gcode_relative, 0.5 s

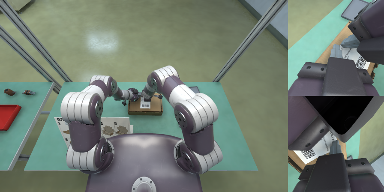R 500 -26 95, 45 0 -90, 90 -2 45, 0. L 514 16 99, 41 -69 -60, -89 -46 -8, 0. Base. Head 0 58. Camera 13 0 883, 53 0 -85, 0 -100 0

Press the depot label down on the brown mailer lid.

T1 G91 G1 X-45.6 Y5.7 Z-1.9 A0.0 B0.0 C0.0 S0.1
T2 G91 G1 X-0.3 Y0.2 Z0.2
